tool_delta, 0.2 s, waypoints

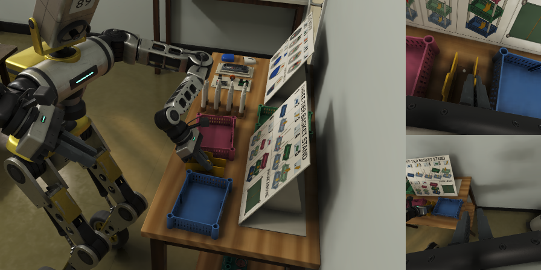R -193 513 599, 76 64 8, 10 0 -100, 15. L 56 876 997, 63 77 -12, -19 0 -98, 2. Base. Camera 920, 3 60 80, 100 -4 0

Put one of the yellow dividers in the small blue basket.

R500499500 L524507473500500500498 B500500500
